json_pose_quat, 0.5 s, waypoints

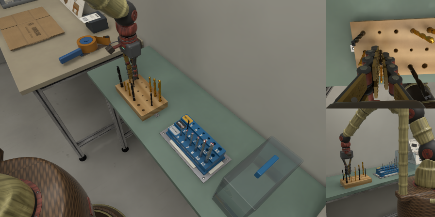R 515 418 962, -1 -1 -100, 23 -97 0, 4. Camera 360 -275 1576, 25 59 -77, 92 -40 -1
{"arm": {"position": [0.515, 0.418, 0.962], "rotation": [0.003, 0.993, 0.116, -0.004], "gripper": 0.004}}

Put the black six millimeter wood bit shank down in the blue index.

{"arm": {"position": [0.525, 0.387, 1.044], "rotation": [0.002, 0.993, 0.116, -0.003], "gripper": 0.000}}
